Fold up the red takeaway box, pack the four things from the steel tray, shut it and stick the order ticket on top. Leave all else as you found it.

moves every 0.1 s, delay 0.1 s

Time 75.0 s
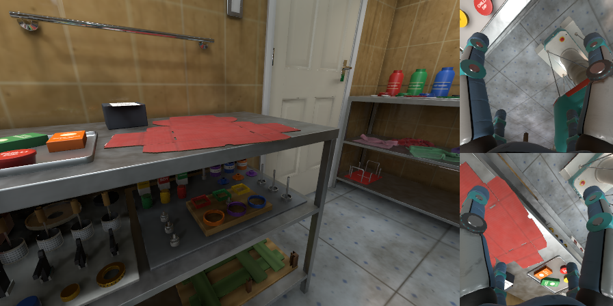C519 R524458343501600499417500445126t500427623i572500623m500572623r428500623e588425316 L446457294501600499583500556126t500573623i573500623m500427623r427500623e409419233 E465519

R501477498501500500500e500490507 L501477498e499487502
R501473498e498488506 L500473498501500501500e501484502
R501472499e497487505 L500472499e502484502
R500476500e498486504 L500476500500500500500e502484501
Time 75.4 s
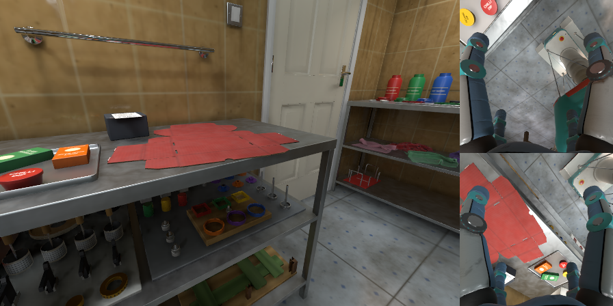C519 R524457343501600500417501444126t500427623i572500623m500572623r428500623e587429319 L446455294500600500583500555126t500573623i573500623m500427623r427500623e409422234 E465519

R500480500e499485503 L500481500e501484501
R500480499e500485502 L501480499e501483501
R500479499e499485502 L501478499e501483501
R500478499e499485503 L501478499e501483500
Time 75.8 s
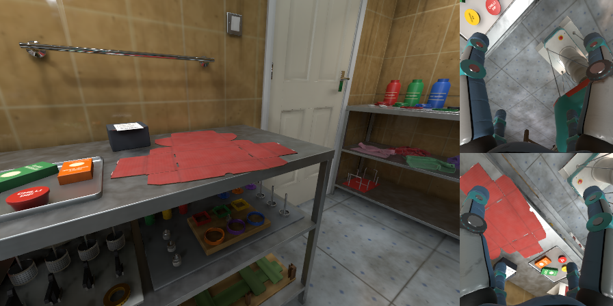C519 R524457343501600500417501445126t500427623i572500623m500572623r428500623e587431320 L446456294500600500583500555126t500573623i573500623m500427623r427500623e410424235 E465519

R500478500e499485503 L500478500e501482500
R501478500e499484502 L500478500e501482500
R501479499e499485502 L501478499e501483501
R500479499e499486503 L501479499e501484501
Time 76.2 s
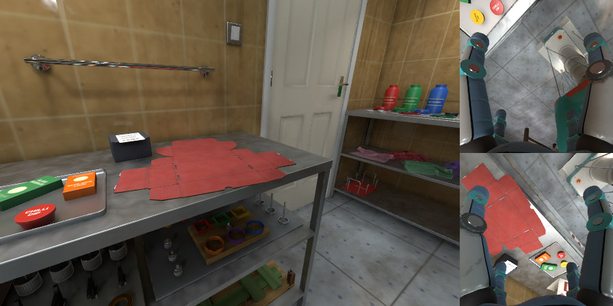C519 R524458343501600500417501444126t500427623i572500623m500572623r428500623e586434321 L446456294500600500583500555126t500573623i573500623m500427623r427500623e410425235 E465519

R500480500e499486503 L500480500e500483501
R500479500e498485503 L500479500e500482501
R500478499e498485503 L500478499e500482501
R501477499e497487504 L500478499e501483501
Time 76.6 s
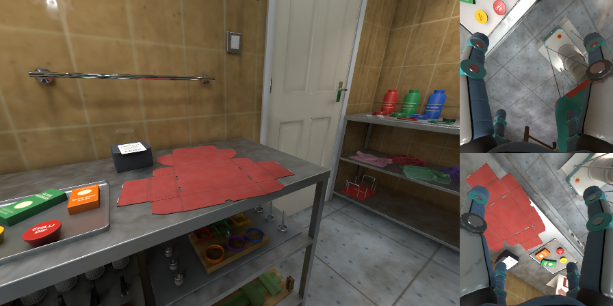C519 R524458343501600500417501444126t500427623i572500623m500572623r428500623e585437323 L445457294500600500583500555126t500573623i573500623m500427623r427500623e410427236 E465519

R501479499e498487503 L500480500e500484501
R500484500e500485502 L501484500e498486502
R500490499e502487500 L501489499e497491502
R500496499499500500500
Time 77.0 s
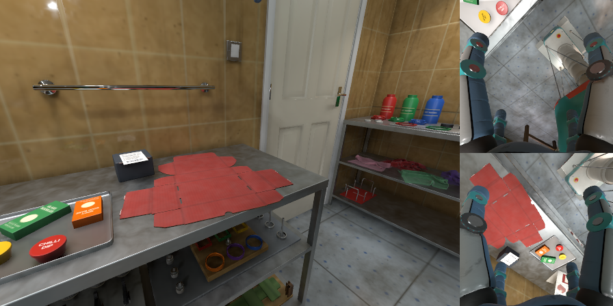C519 R524460344501600500417501444126t500427623i572500623m500572623r428500623e585440324 L445459295500600500583500555126t500573623i573500623m500427623r427500623e410430236 E465519

L500499499
R501498500500500500500
hold
hold
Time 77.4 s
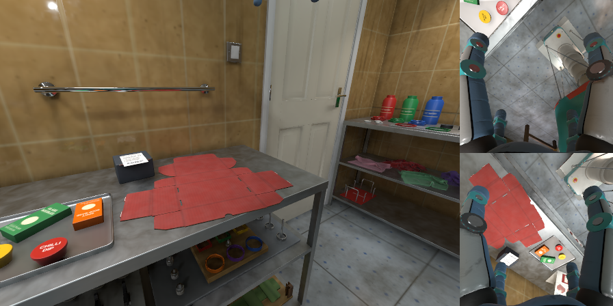C519 R524460344501600499417500444126t500427623i572500623m500572623r428500623e585439324 L445459295500600500583500555126t500573623i573500623m500427623r427500623e410430236 E465519

E502501
E519508
E548521
E580536
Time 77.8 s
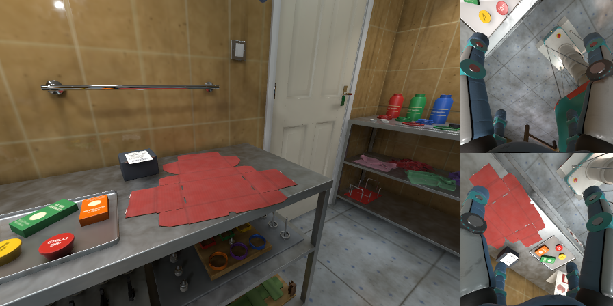C521 R532460341501600499413500451126t500427623i572500623m500572623r428500623e592439317 L450458298500600500587500549126t500573623i573500623m500427623r427500623e411429243 E469521

E603546
E607547
E591540
E559526
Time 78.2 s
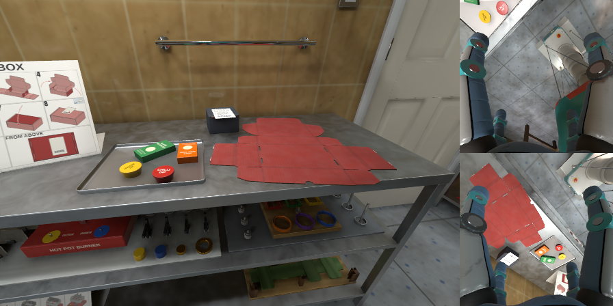C532 R578455317500600499400500492126t500427623i572500623m500572623r428500623e621434270 L485454312500600500600500508126t500573623i573500623m500427623r427500623e426425279 E494532

hold
hold
hold
hold
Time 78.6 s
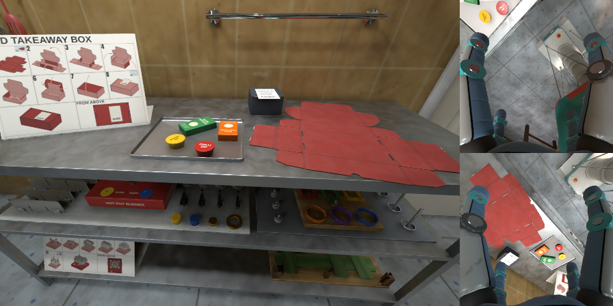C534 R587454308500600499400500502126t500427623i572500623m500572623r428500623e625433257 L494453313500600500600500497126t500573623i573500623m500427623r427500623e432423286 E500534

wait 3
B499500496
B498500489
B498500478
L501498497500500500500 B496499468
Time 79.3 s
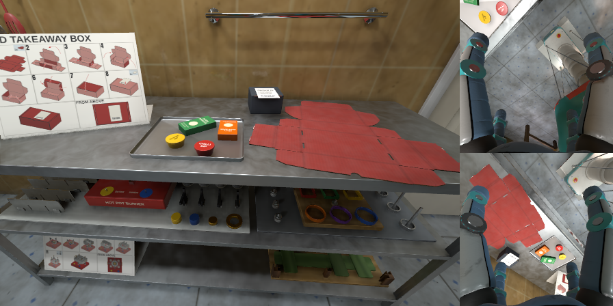C535 R587454308500600499400500502126t500427623i572500623m500572623r428500623e626433255 L494453313500600500600500497126t500573623i573500623m500427623r427500623e432423287 E500534

R501498498 B495499461
L501498499 B494497454
B493496446
B492495437
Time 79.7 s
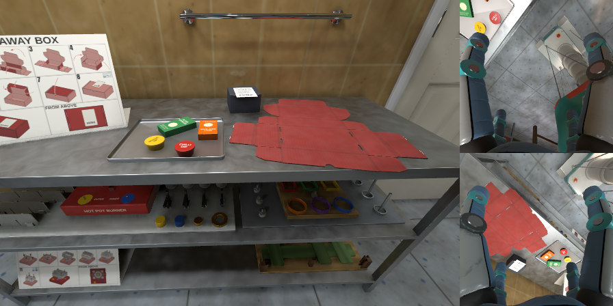C534 R587454308500600499400500502126t500427623i572500623m500572623r428500623e626433254 L495453313500600500600500497126t500573623i573500623m500427623r427500623e433424287 E500534

R501499499 B491493429
B490491423
R500499499 L500499500 B490489416
L501499500 B490487409
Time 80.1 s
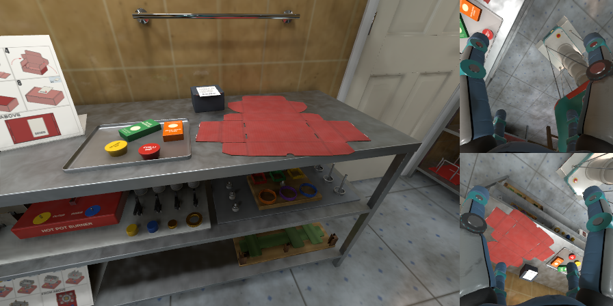C534 R587454308500600499400500502126t500427623i572500623m500572623r428500623e626433253 L495453313500600500600500497126t500573623i573500623m500427623r427500623e434424288 E500534

R501499499 B490485406
R500499499500501500500 B490483402
B491481398
R501499500 B492478396
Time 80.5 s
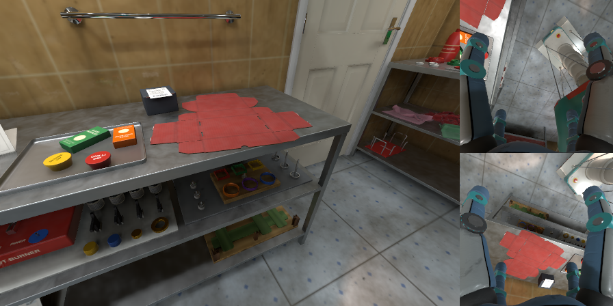C534 R587454308500600499400500503126t500427623i572500623m500572623r428500623e627433252 L495453313500600500600500498126t500573623i573500623m500427623r427500623e435424288 E500534

B493477398
B494474404
B495472412
L500499500 B495469421
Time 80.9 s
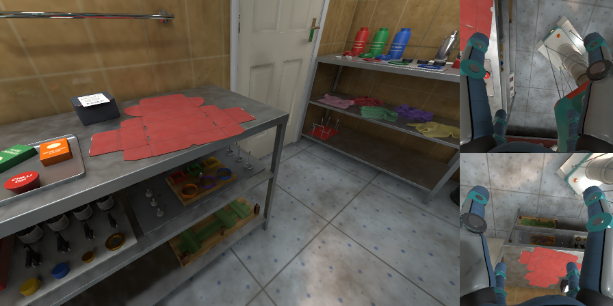C534 R587454308500600499400500503126t500427623i572500623m500572623r428500623e627433253 L495453313500600500600500497126t500573623i573500623m500427623r427500623e434424288 E500534

R499499501 B495467430
B495465436
B496463444
B497461453
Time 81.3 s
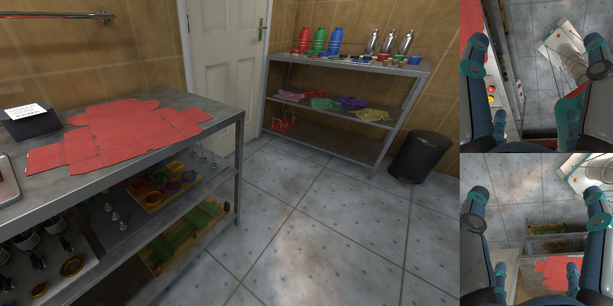C534 R587454308500600499400500503126t500427623i572500623m500572623r428500623e626433254 L495453313500600500600500497126t500573623i573500623m500427623r427500623e434424288 E500534

B497460466
R499499501500499500500 L499499501 B498458483
B498457486
B501456497
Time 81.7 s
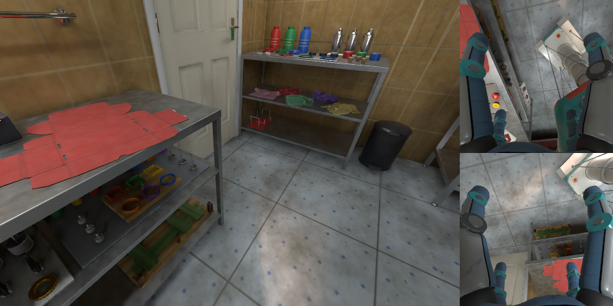C535 R587454308500600499400500503126t500427623i572500623m500572623r428500623e626433256 L495453314500600499600500497126t500573623i573500623m500427623r427500623e433423286 E500534

R501499500 B508456504
R500499501 L500500500 B518455515
B527456521
R498500504 L498500503 B536457521
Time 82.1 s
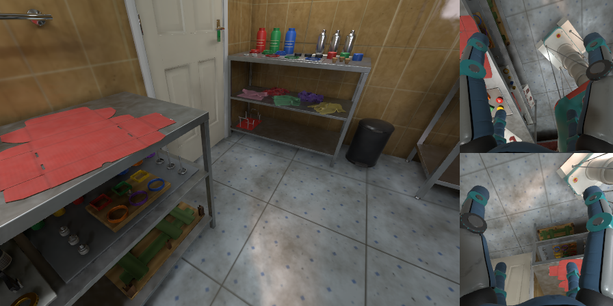C534 R587454308500600500400500502126t500427623i572500623m500572623r428500623e625433259 L495453313500600500600500497126t500573623i573500623m500427623r427500623e432424289 E500534

B545457521
B552458521
B558459521
B562461521
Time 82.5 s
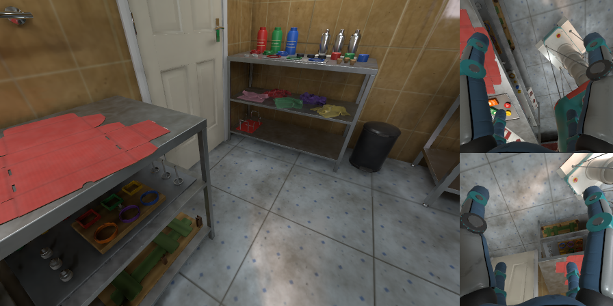C534 R587454309500600499400500502126t500427623i572500623m500572623r428500623e625433261 L495453313500600500600500497126t500573623i573500623m500427623r427500623e432423290 E500534

B565462521
B565463522
B564464522
B562465522
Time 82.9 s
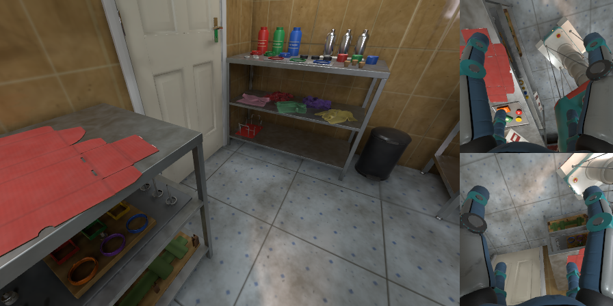C535 R587454309500600499400500502126t500427623i572500623m500572623r428500623e625433260 L495453313500600499600500497126t500573623i573500623m500427623r427500623e432423290 E500534

B557466522
B551466522
B543467522
B534468523
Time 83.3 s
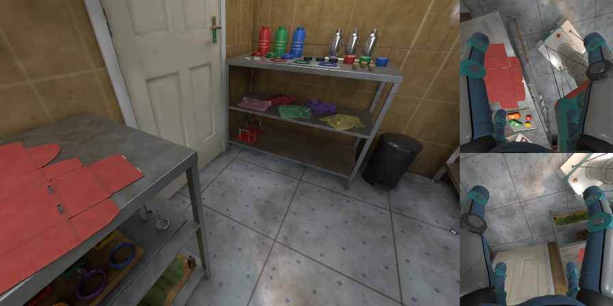C535 R587454309500600499400500502126t500427623i572500623m500572623r428500623e625433258 L495453313500600499600500497126t500573623i573500623m500427623r427500623e432423288 E500534

L499498497 B525468523
B515468524
B505468525
B500468530
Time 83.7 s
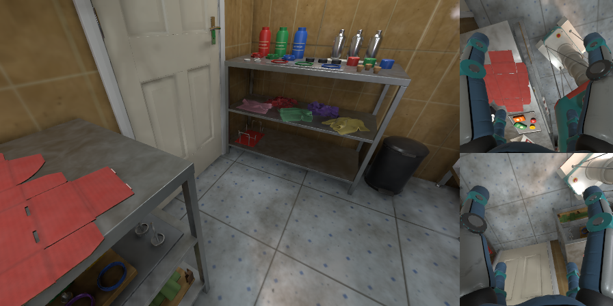C535 R587454308500600499400500503126t500427623i572500623m500572623r428500623e624433259 L494453313500600499600500497126t500573623i573500623m500427623r427500623e430423284 E500534

B497470522
B497471522
B497472526
R500499499 B497473536
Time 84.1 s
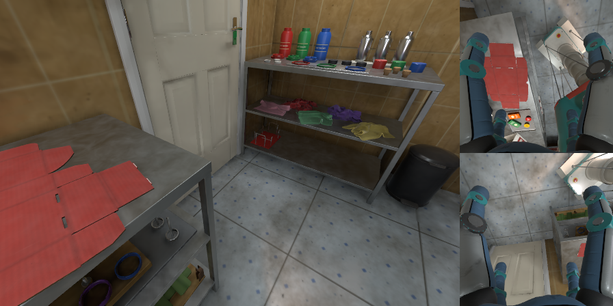C534 R587454309500600499400500503126t500427623i572500623m500572623r428500623e624433259 L494453313500600500600500497126t500573623i573500623m500427623r427500623e431424285 E500534

R498499499 B497474546
B497476551
L500499500 B496478559
B496480565
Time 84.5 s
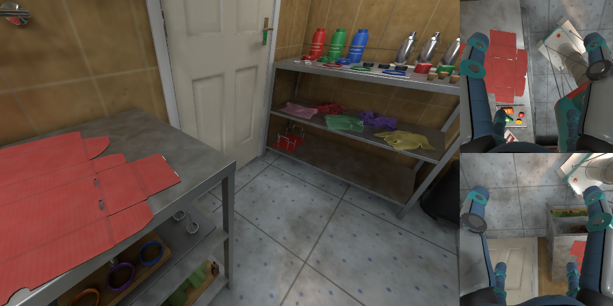C534 R587454309500600499400500502126t500427623i572500623m500572623r428500623e624433261 L494453313500600500600500497126t500573623i573500623m500427623r427500623e430424284 E500534

R498498500 B497482565
L500499500 B498485570
B498487578
B498489582
